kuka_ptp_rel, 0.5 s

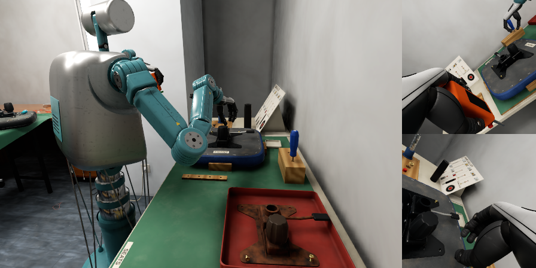R joints 15 46 -2 138 31 -85 33, 455 -299 217, 22 0 -98, 98 2 22, 21, tips 15 27 124, 24 63 125, 6 63 125. L joints 40 61 -1 131 88 -82 4, 416 252 347, 15 -15 -98, -69 69 -21, 36, tips 15 -22 124, 21 -72 126, 4 -73 125. Torso joints 300. Base. Camera -257 -992 492, 59 74 -32, 77 -64 -5

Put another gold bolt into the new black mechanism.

R: PTP_REL {A1 -23.92, A2 1.21, A3 30.70, A4 -2.96, A5 9.97, A6 9.60, A7 -7.62}
R: GRIP(20.3)
R: SET_index({index_x 0.0, index_y 0.9, index_z 1.2})
R: SET_middle({middle_x 0.0, middle_y 1.3, middle_z 0.2})
L: PTP_REL {A1 0.15, A2 -0.06, A3 -0.18, A4 -0.06, A5 -0.07, A6 -0.02, A7 0.01}
L: GRIP(21.1)
